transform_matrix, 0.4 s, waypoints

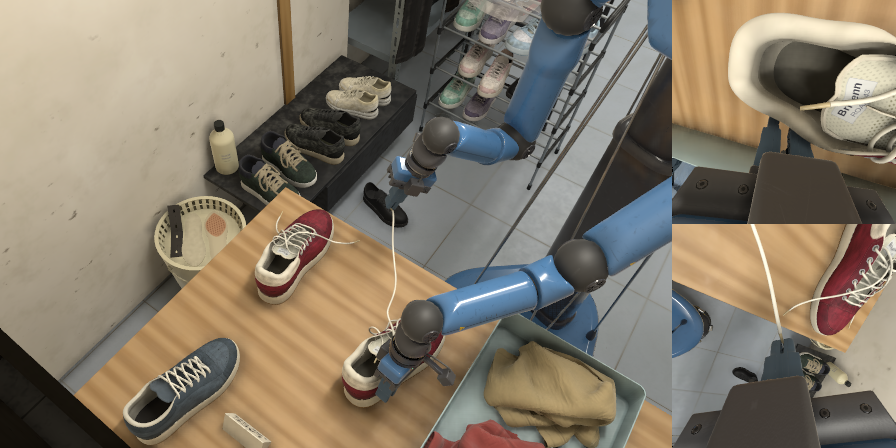R 442 -258 980, 32 -18 -93, 79 -49 36, 2. L 702 68 887, 30 6 -95, -93 -20 -31, 12. Base. Camera 1045 342 2039, -35 -47 -81, -82 57 2
right matrix: 0.516 0.795 0.320 0.442 0.856 -0.486 -0.175 -0.258 0.016 0.364 -0.931 0.980; gripper: 0.002
left matrix: 0.210 -0.929 0.303 0.702 -0.978 -0.200 0.064 0.068 0.001 -0.310 -0.951 0.887; gripper: 0.012
base: 0.000 0.000 0.000

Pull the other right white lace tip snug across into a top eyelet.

right matrix: 0.516 0.795 0.319 0.442 0.856 -0.486 -0.175 -0.259 0.016 0.363 -0.931 0.980; gripper: 0.000
left matrix: 0.210 -0.929 0.304 0.693 -0.978 -0.200 0.064 0.075 0.002 -0.310 -0.951 0.928; gripper: 0.013
